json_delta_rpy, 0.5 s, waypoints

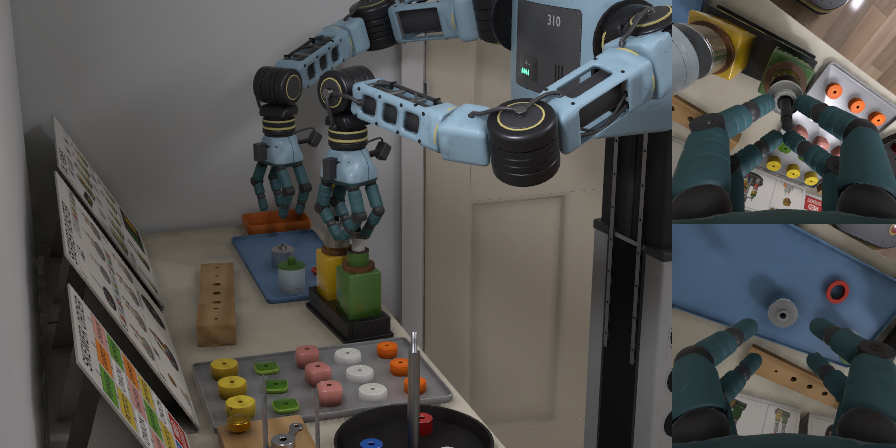R 476 -313 942, 0 0 -100, -31 95 0, 44, tips 19 -30 131, 19 30 131, -19 30 131, -19 -30 131. L 473 30 993, 0 0 -100, -43 90 0, 16, tips 18 17 130, 19 -15 130, -19 -8 128, -19 7 128. Base. Camera 1055 1568 1521, -33 -90 -30, -94 35 -2

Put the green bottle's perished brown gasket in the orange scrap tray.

{"right": {"position": {"x": -0.6, "y": 12.3, "z": 137.0}, "rotation": {"roll": 0.1, "pitch": -0.1, "yaw": -1.5}, "thumb": {"thumb_x": 0.7, "thumb_y": -0.3, "thumb_z": -0.3}, "index": {"index_x": 0.0, "index_y": -0.1, "index_z": 0.1}, "middle": {"middle_x": 0.0, "middle_y": -0.1, "middle_z": 0.1}, "ring": {"ring_x": 0.0, "ring_y": 0.1, "ring_z": 0.1}}, "left": {"position": {"x": 0.3, "y": 0.2, "z": 94.7}, "rotation": {"roll": 0.0, "pitch": 0.1, "yaw": 0.0}, "grip": 0.01, "thumb": {"thumb_x": 0.0, "thumb_y": -3.7, "thumb_z": -1.0}, "index": {"index_x": 0.0, "index_y": 6.0, "index_z": -2.0}, "middle": {"middle_x": 0.0, "middle_y": 1.0, "middle_z": -0.3}, "ring": {"ring_x": 0.0, "ring_y": -0.4, "ring_z": -0.3}}}
